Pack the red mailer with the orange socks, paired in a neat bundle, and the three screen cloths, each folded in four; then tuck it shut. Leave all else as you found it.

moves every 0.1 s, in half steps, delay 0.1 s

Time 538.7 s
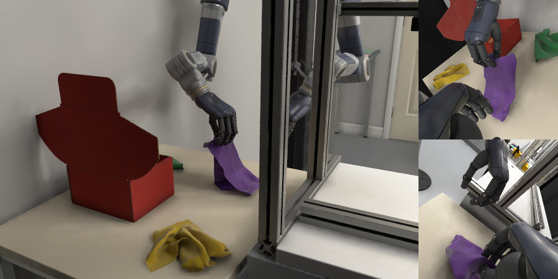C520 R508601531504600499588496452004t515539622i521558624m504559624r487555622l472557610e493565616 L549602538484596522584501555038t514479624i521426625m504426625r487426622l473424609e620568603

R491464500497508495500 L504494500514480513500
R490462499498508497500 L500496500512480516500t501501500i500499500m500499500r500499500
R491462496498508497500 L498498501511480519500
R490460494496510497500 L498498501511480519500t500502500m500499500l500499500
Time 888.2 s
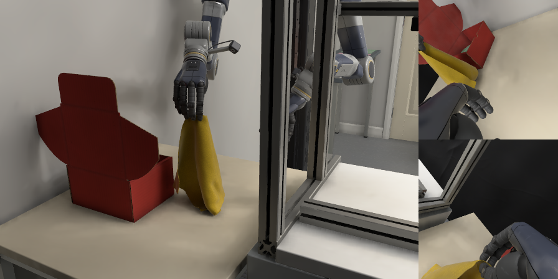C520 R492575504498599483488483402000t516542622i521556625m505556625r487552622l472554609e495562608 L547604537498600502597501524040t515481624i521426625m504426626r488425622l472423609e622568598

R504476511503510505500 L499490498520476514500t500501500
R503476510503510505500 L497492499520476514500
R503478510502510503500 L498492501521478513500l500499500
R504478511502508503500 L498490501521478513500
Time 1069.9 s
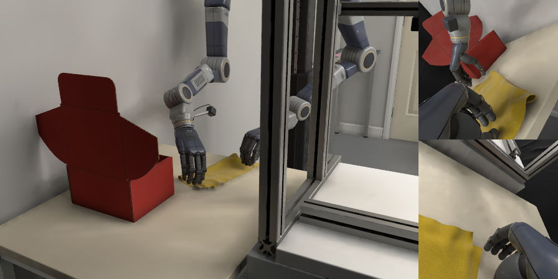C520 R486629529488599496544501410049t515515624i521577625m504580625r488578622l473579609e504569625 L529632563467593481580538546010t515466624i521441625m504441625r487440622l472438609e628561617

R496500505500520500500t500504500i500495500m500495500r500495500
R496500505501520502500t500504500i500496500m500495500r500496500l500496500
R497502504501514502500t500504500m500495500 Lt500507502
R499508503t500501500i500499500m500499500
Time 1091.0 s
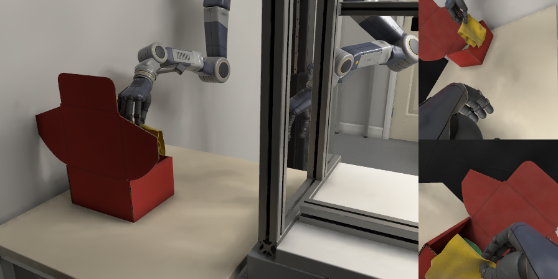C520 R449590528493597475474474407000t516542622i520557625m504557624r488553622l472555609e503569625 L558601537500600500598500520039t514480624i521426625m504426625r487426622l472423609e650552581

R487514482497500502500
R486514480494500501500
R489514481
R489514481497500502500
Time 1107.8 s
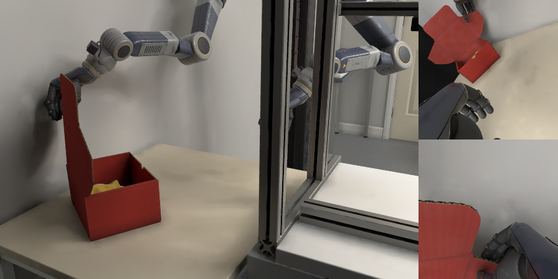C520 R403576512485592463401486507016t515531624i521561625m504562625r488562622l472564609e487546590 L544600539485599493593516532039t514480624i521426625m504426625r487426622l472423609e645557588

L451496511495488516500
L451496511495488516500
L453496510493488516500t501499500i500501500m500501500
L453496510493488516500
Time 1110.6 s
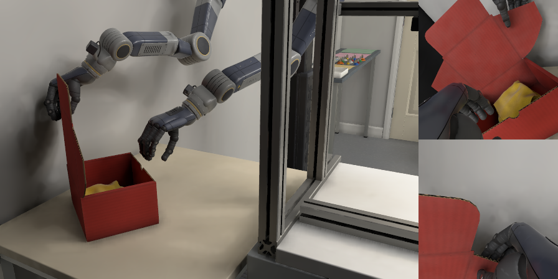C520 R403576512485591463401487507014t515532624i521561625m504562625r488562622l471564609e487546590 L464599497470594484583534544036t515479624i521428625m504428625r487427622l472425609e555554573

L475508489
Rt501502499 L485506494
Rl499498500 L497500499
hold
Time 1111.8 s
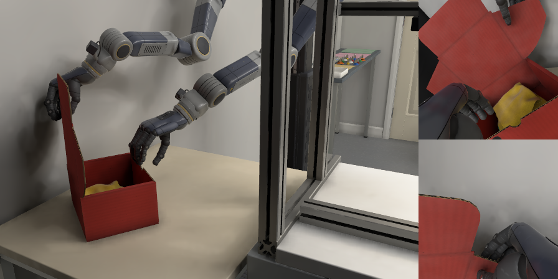C520 R403576512485592463401487507015t515532624i521561625m504562625r488562622l470563609e487546590 L459600495470594484583534544036t515479624i521428625m504428625r487427622l472425609e551550568

hold
hold
Rl498499500
hold
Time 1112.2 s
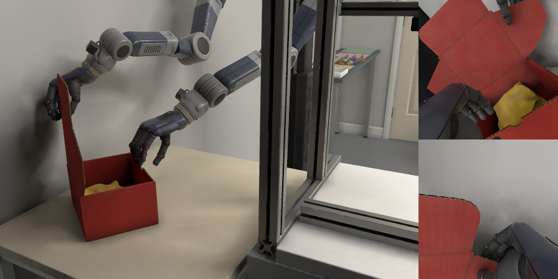C520 R403576512485592463401487507015t515532624i521561625m504562625r488562622l470563609e487546590 L459600495470594484583534544036t515479624i521428625m504428625r487427622l472425609e551550568

hold
Rl498499500
hold
Rt502502499
Rl498498500 Lr500501500l500501500
L502504499
Rl497498500 L499510494500504500500
Rt502503500 L498512492500506500500
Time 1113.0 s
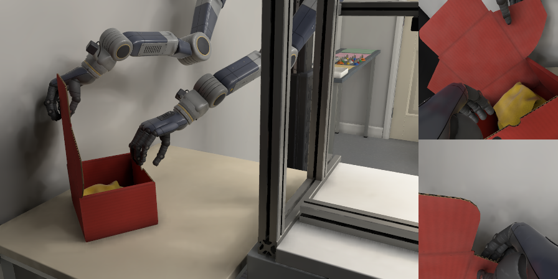C520 R403576512485592463401487507015t515532624i521561625m504562625r488562622l468562609e487546590 L459601495470594484583534544035t515479624i521428625m504428625r487427622l472425609e551549567

L499512489500504500500r500501500
L500514491500504500500t500499500i500501500m500501500
Rl498499500 L500512491500504500500
L503514496
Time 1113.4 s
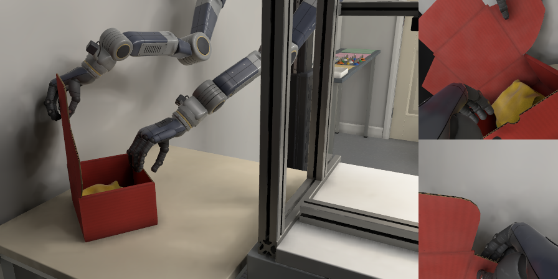C520 R403576512485592463401487507015t515532624i521561625m504562625r488562622l467561610e487546590 L458604492470594485585534540035t515479624i521428625m504428625r487428622l472426609e550546561

L503514501
Rl498498499 L504516503
L504514503
L505514504
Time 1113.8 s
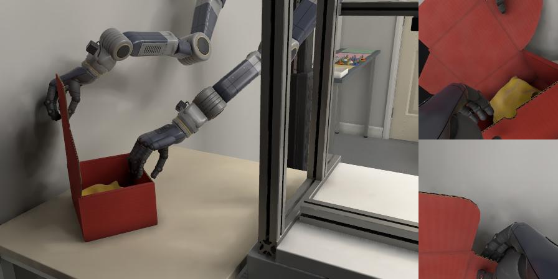C520 R403576512485592463401487506015t515532624i521561625m504562625r488562622l466561610e487546590 L458608492470594486585534539034t515478624i521429625m504429625r487428622l472426609e550542557

L506514506
L505506504
hold
hold
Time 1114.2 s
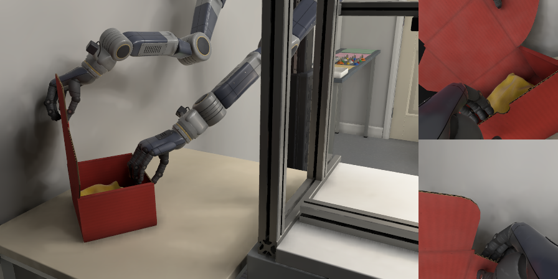C520 R403576512485592463401487506015t515532624i521561625m504562625r488562622l466560609e487546590 L458612492470594486585534540034t515478624i521429625m504429625r487428622l472426609e550539554

Lt500497500i500502500m500502500r500502500l500503500
Rl499498500 Lt500495500m500501500
Lt500498500m500502500
Lt500495499i500503500m500502500
Lt499499500m500503500r500503500l500503500
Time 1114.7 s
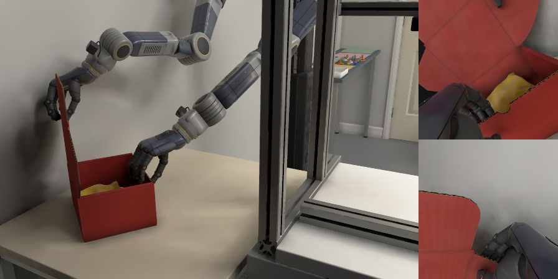C520 R403576512485592463401487506015t515532624i521561625m504562625r488562622l466560609e487546590 L458612492470594485585534540028t516474624i521431625m504431625r487430622l472428609e550539554

Lt500496499m500501499
Lt500500501i500502500m500502500r500503500
Lt500499500m500501500r500503500l500503500
Rl499499500 Lt500492498i499505499m500503500
Lt500499500i500501500m501500500
Lt500493498i500504499m500502499
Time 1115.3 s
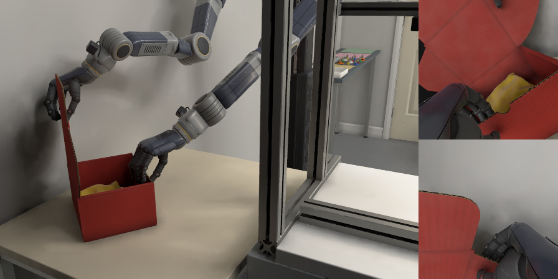C520 R403576512485592463401487506015t515532624i521561625m504562625r488562622l466560609e487546590 L458612492470594485585534540017t515468623i521437625m504434625r487435622l472433609e550539554

Lt500503501i500499500m500501500
Lt500498500i500502500r500503500l500503500
Lt500503502i500500501m500501501
Lt500499500i500501500
Lt501490497i500505498m500503499
Rl499500499 Lt500497500i500503500m500505500r500502500l501502500
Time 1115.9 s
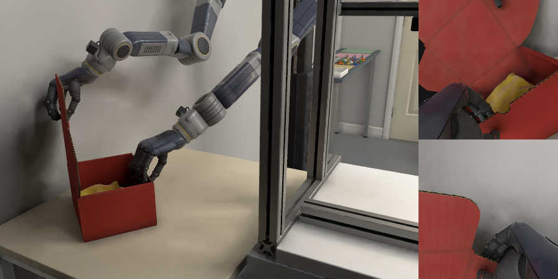C520 R403576512485592463401487507015t515532624i521561625m504562625r488562622l466560610e487546590 L458612492470594485585534540015t515468624i521438625m504436625r487438622l472436609e550539554

Lt500497500i500501500m500501500
Lt500493498i500503499m500501499
Rt501502499 Lt502483494i499509497m500504498l500501500
Lt502483493i499509497m500505498r500504500l500504500
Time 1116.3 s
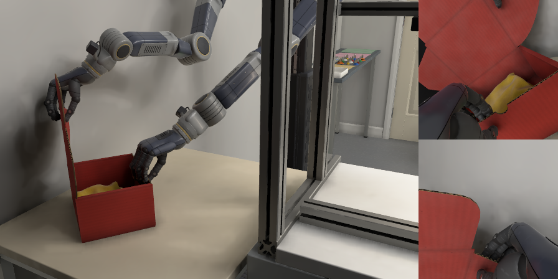C520 R403576512485592463401487507014t515532624i521561625m504562625r488562622l466561609e487546590 L458612492470594485585534540004t515460623i521443624m504439624r487440622l473438609e550539554

Lt502487495l500502499
Li500507498r500504500l501503499
Rt501502500 Lt502487495m500502500r501504498l501504499
L506494503499500503500i500507498r501504498l501502500
Rl499499500 Lt502486494i500507497
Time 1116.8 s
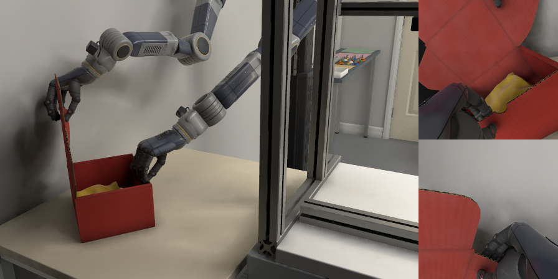C520 R403576512485592463401487507014t515532624i521561625m504562625r488562622l466561609e487546590 L458612492470594486586533539000t515458622i521445624m504443623r487442622l472438609e550539554

Rt501502500 Lt502485494i500508497m500502499r500502499l500502499
hold
Rl499498500
hold
Ll501502500
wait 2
Lm500503499
hold
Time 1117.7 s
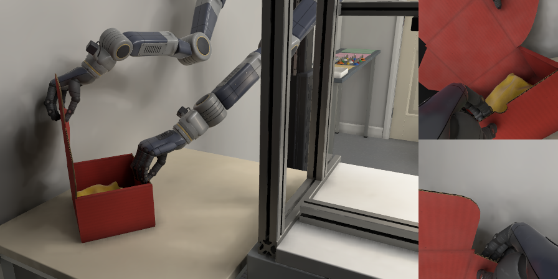C520 R403576512485592463401487507015t515532625i521561625m504562625r488562622l466560609e487546590 L458612492469594486585534539000t516458622i521445624m504443624r488442622l473438609e550540554

Rt501502499 L504494503
Rl499499500
hold
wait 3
L512502509499492498500
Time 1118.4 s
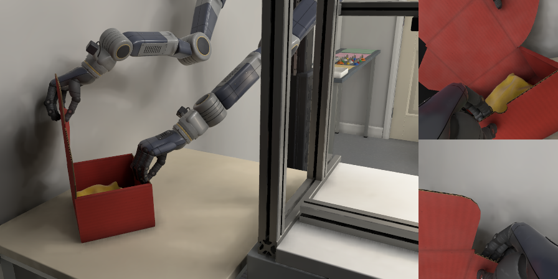C520 R403576512485592463401487507015t515532624i521561625m504562625r488562622l466560610e487546590 L458612492469594486585534539000t516458622i521445624m504443624r488442622l473438610e550539554

L511498524499486498500t502482492i499510496m500503499r500503499l500502499
Rt500502500l499500499 L507496537500486500500i499511496m501504499l500503499
L505496538501486502500t502481492e516540548
L505496534501484502500l500502500e510528542
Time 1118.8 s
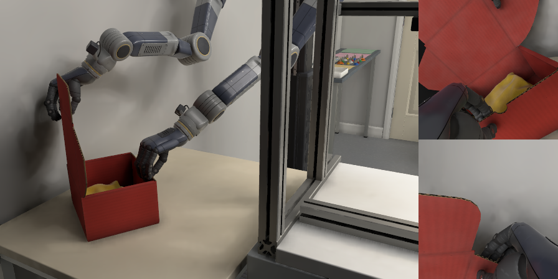C520 R403576512485592463401487507015t515531624i521561625m504562625r488562622l465561609e488546590 L459612496471594483582534546000t515458622i521445624m504444624r487442622l472438609e551548563

L505496529498484501500m500504498
Rl499498500 L507496528498484501500t502481491i499511495
L507496528500484500500l501503499
Rl499497500 L505496529500484500500
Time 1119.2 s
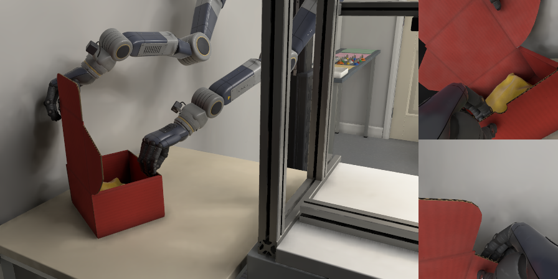C520 R403576512485591462401487506015t514531624i521561625m504562625r488562622l465562609e487546590 L460611503472594480576534555000t515458623i521445624m504444624r487442622l472438610e552553574

Rt502503500 L504496528500484500500
Rl500497499 L504496528498484501500
L504496528498484501500
L504498528499484498500l501502500
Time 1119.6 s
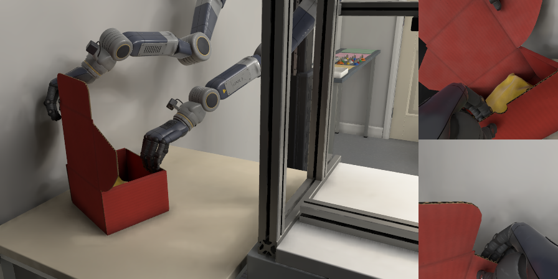C520 R403576512485591462401487506015t515531625i521561625m504562625r488562622l465560609e487546590 L460611509475594477570534563000t515458622i521446624m504444624r487442622l473438609e549552584

L504498528499484498500
Rt501503499 L502498531500486500500e488488527
L502496529500486500500e494492522
Rt501504499 L500496528500484500500e501500513
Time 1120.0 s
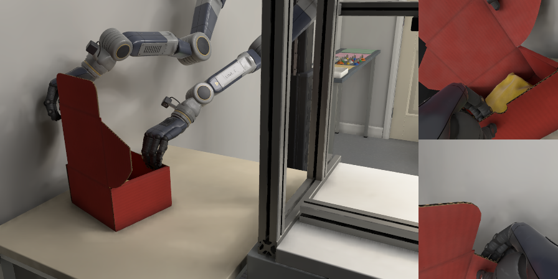C520 R403576512485591462401487506015t515531625i521561625m504562625r488562622l465560609e487546590 L459612515477594475563534570000t515458622i521445624m504444624r487442622l473438610e546549592

L499496526497484499500e504504507
L500496528497484499500
L499496526500484500500
Rt501504499l499498500 L497498527500484500500
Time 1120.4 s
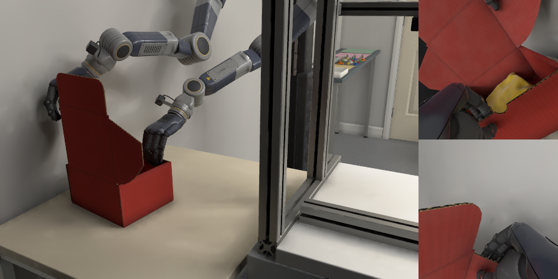C520 R403576512485591462401487506015t515532625i521561625m504562625r488562622l465560609e487546590 L458611520481594472555534577000t515458622i521445624m504444624r487442622l473438610e546549595

L494496526500484500500
L494496526500484500500
L495496524498486501500
L499498514498490501500
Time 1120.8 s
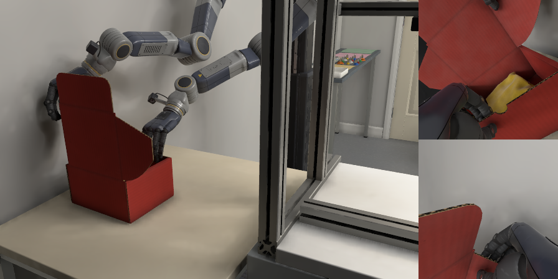C520 R403576512485592463401487506015t515532625i521561625m504562625r488562622l465559609e487546590 L457611526484594470546534582000t515458622i521446624m504444624r487442622l473438610e546549595

L503498505
hold
hold
hold
R506498503495510498500m500499500
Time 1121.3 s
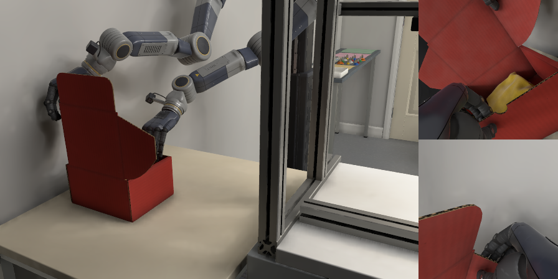C520 R403576512485592463401487506015t515531625i521561625m504562625r488562622l465559609e487546590 L456612527485594470544534583000t515458622i521446624m504444624r487442622l473438610e545548595

R508496507489518497500
R511496508486522496500t502505498 Lr501504499l499503499
R511496508486522496500r500499500
R511496508488522495500t502506498
